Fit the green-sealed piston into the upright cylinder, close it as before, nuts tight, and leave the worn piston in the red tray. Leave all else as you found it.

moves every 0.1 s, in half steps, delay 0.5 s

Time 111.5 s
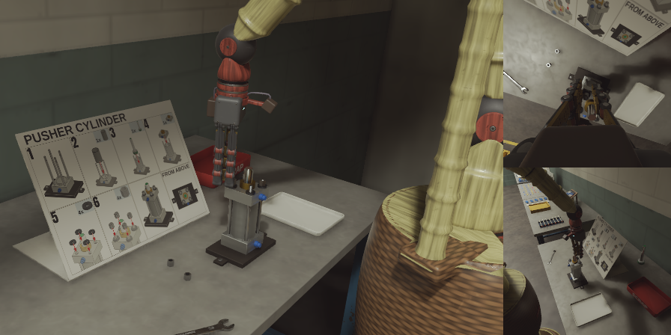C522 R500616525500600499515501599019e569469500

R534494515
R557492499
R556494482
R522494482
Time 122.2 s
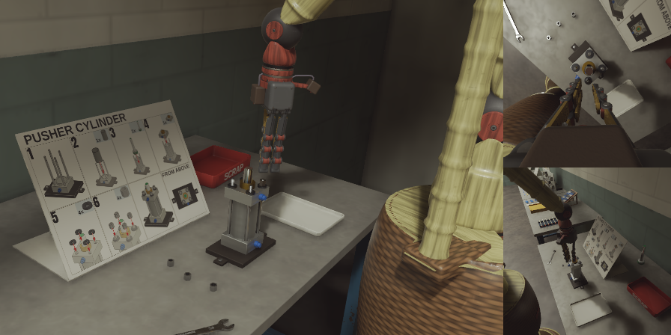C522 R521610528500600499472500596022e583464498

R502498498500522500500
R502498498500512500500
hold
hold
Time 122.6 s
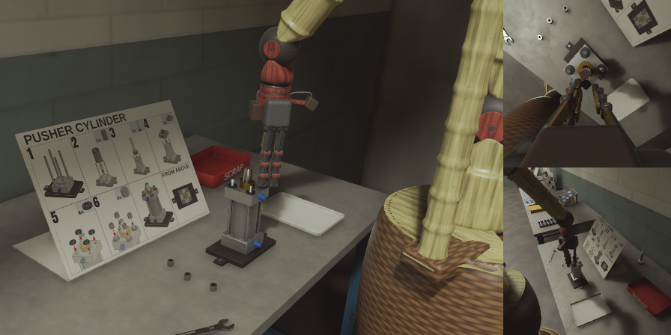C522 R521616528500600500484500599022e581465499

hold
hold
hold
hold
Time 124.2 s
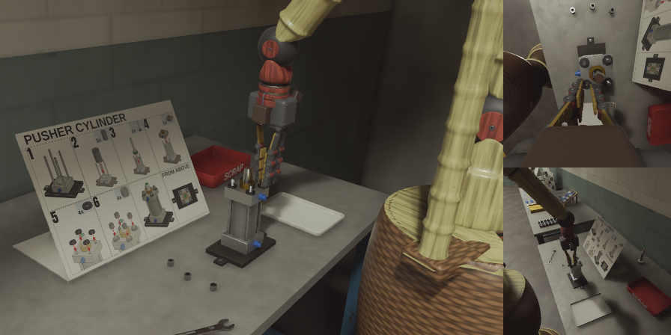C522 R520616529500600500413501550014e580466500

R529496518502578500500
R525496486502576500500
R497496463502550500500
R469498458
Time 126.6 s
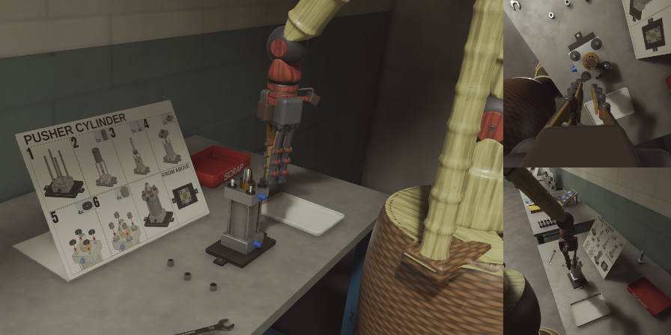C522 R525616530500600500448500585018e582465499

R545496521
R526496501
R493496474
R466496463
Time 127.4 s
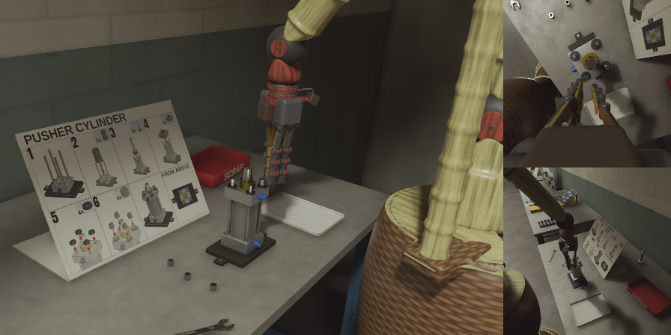C522 R525616530500600499448500585018e582465499

R545496521
R527496499
R493496474
R466498463
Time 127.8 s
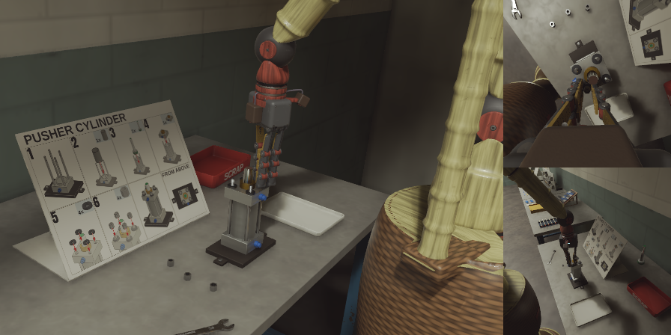C522 R518616528501600500448500585019e579466499

R460496484
R476498508
R513498527
R543496532
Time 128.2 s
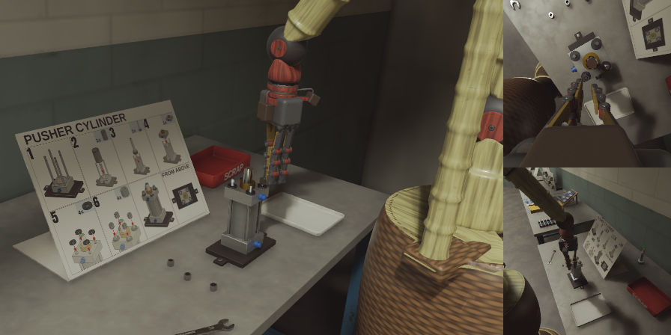C522 R525616530500600500448500585018e582465499

R547496521
R526496501
R493496474
R464496463
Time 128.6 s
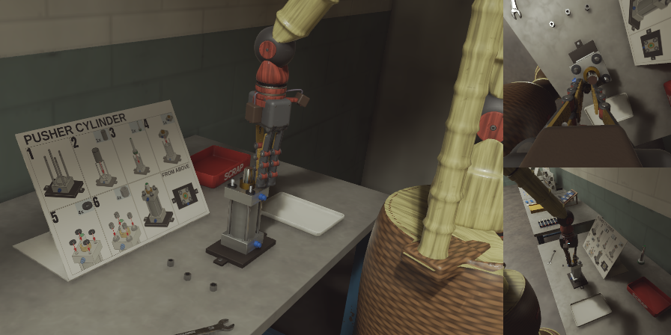C522 R518616528501600500448500585019e579466499

R461496482
R477498506
R515498527
R544496535
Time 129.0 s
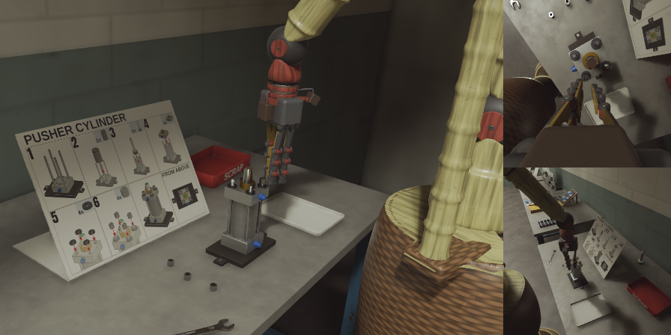C522 R525616530500600500448500585018e582465499

R547496521
R526496501
R493498474
R464496463
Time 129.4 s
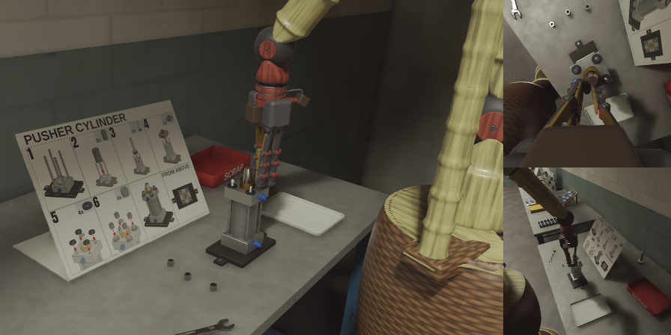C522 R518616528501600500448500585019e579466499

R461496482
R477498506
R493498517
hold
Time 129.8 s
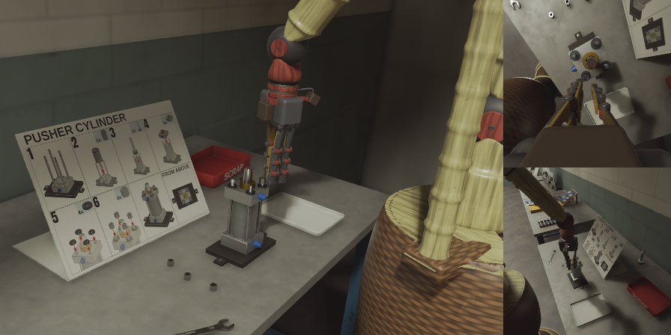C522 R525616530500600500448500585018e582465499

hold
hold
hold
hold
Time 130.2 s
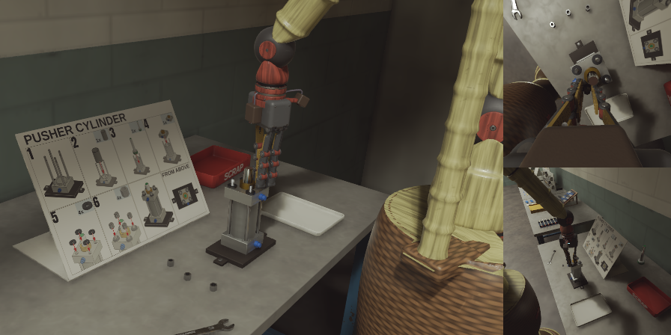C522 R518616528501600500448500585019e578466499

R521494516
R542494526
R545496519
R527496497
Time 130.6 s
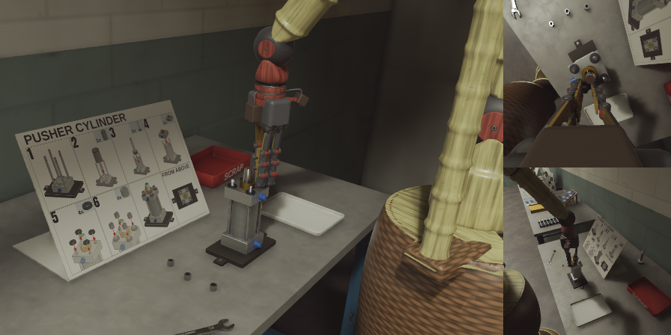C522 R518616528501600500448501585018e578466500

R493496474
R466496463
R460496484
R480498508
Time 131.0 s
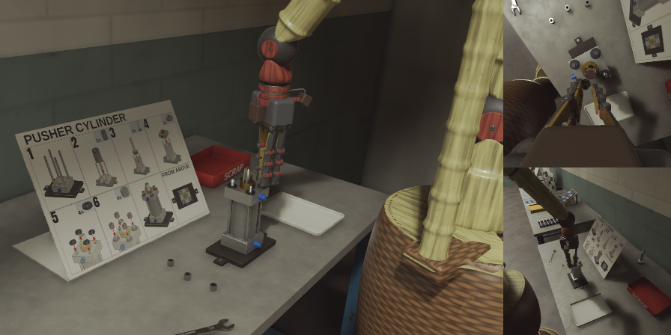C522 R523616531501600499448501585019e582465500

R517496530
R545496533
R543496518
R523496498
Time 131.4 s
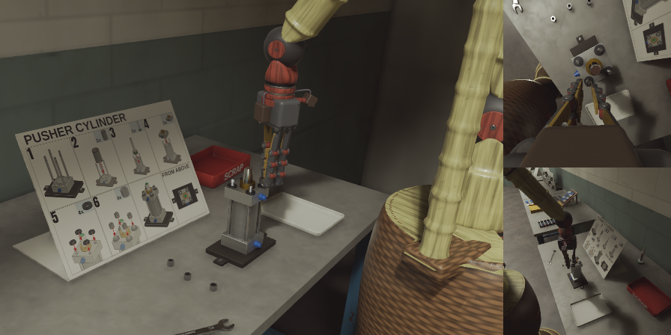C522 R520616527500600501448499585018e579466498

R491498472
R466498465
R462496485
R477496506
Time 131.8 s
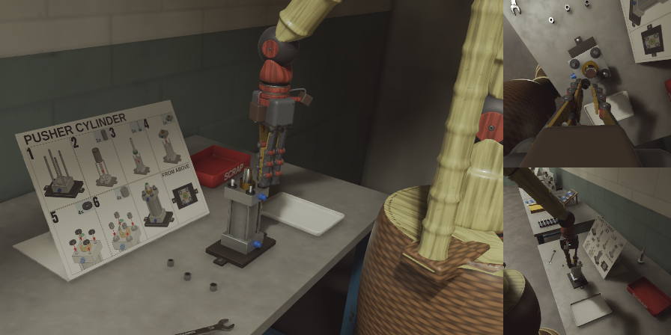C522 R523616531501600499448501585018e582465500

R504490513
R523484508500500502491
R522486504
hold
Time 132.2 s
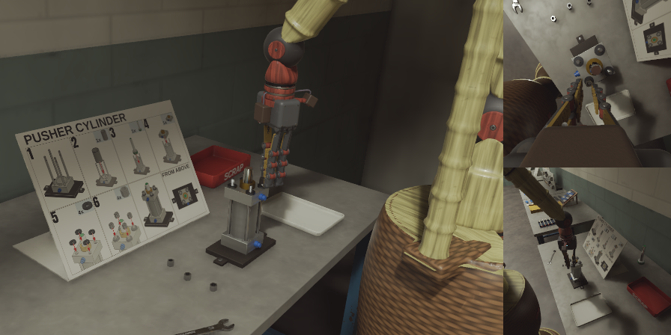C522 R520616527500600501448499585018e579466498

hold
hold
hold
R500498500500496500500
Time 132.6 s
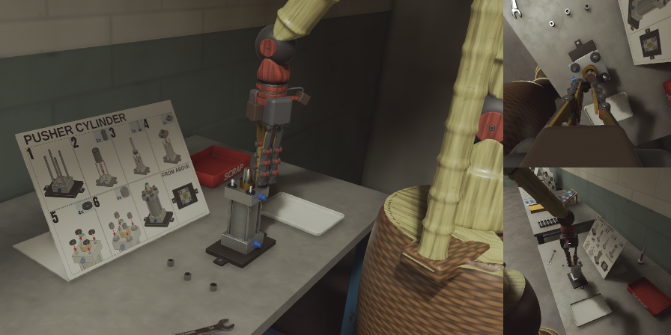C522 R520614529500600500448500585018e582465498

R500498500500476500500
R498498502500448500500
R495498503500412502500
R495498503500392502500
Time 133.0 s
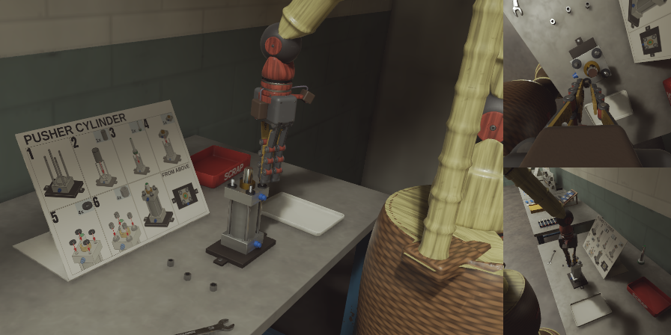C522 R521614528500600500448500585014e582465498

R496496501500398502500
R496496499500422500500
R498494498500456500500
R501490496500482502500
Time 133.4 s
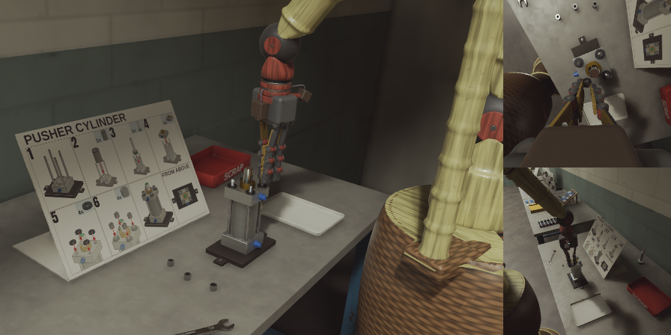C522 R521614529501600500429500571013e581465499

R503490496500496502500
hold
hold
R503474496
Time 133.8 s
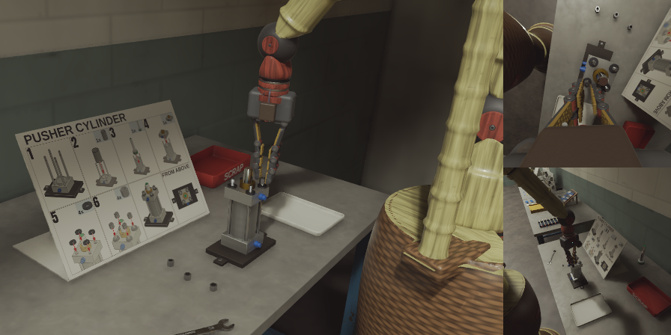C522 R520614530501600500402501519013e580465499

R501452494
R493442482
R482452468
R460472442
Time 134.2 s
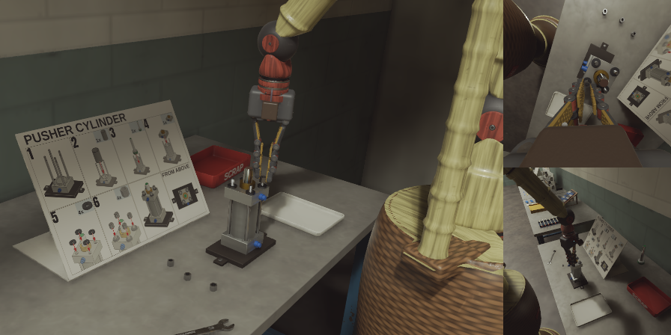C522 R519613530500600501401500512012e581465499

R442488418
R431498400
R429498393
R429496389
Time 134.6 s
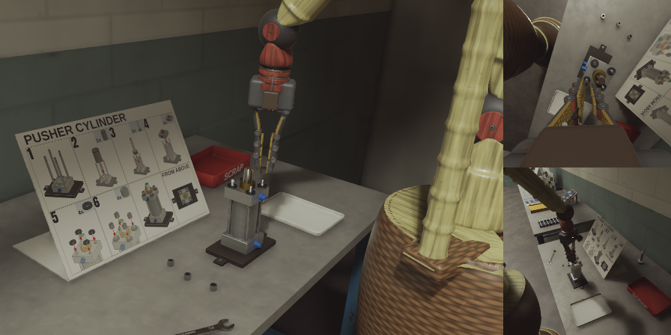C522 R518605527500600500401500512012e586462495

R429498389
R431508393
R433524400
R446554419
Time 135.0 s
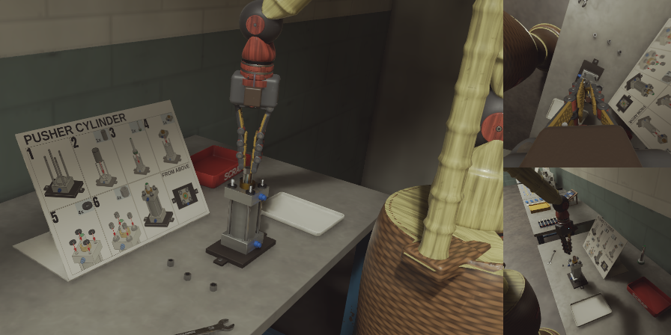C522 R506603510501600501401501512012e579463490

R462582440
R482608468
R494622489
R504630499
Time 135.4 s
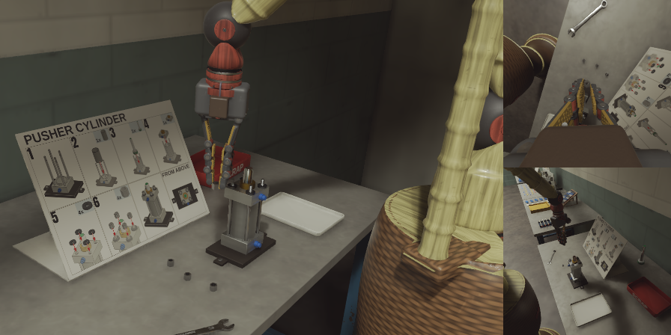C522 R492605489501600501401501512012e568467483

R504628501
R504614501
R504596501
R504566501
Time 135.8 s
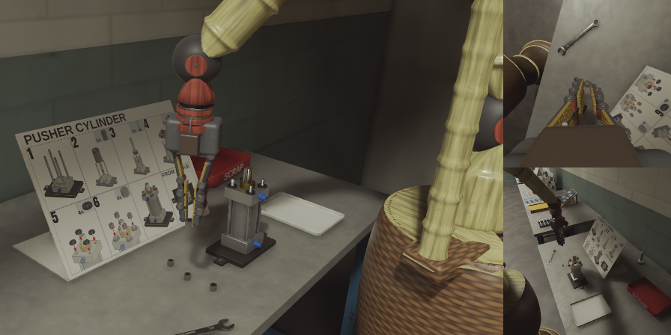C522 R484622478502600501401501512012e553478480

R504540501500500502510
R504516503
hold
R504498501
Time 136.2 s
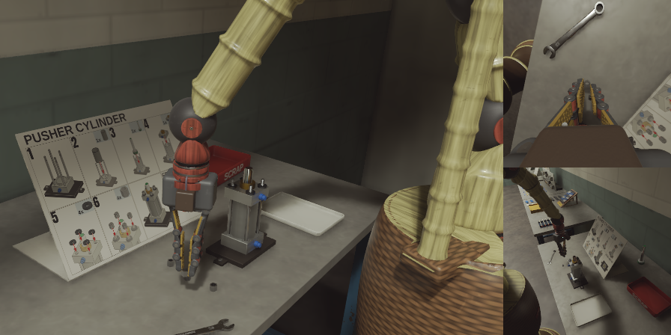C522 R484647478501600500401501512012e540491479

hold
hold
hold
hold
